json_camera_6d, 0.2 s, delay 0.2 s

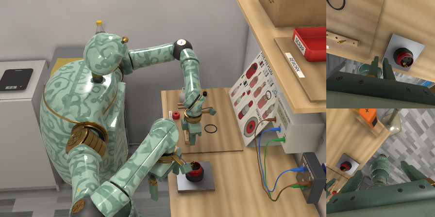R 8 230 1157, 2 78 63, -55 53 -64, 110. L 120 135 1572, 1 78 63, 15 62 -77, 14. Base. Camera 1216, -2 -78 -63
{"right": {"position": [0.008, 0.230, 1.157], "rotation": [0.835, 0.332, -0.438, -0.549, 0.532, -0.645], "gripper": 0.110}, "left": {"position": [0.120, 0.135, 1.572], "rotation": [0.989, -0.097, 0.108, 0.145, 0.618, -0.772], "gripper": 0.014}, "base": [0.000, 0.000, 0.000]}

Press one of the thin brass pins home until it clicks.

{"right": {"position": [0.008, 0.230, 1.157], "rotation": [0.835, 0.332, -0.438, -0.549, 0.533, -0.644], "gripper": 0.110}, "left": {"position": [0.124, 0.183, 1.519], "rotation": [0.927, -0.239, 0.288, 0.375, 0.575, -0.727], "gripper": 0.014}, "base": [0.000, 0.000, 0.000]}
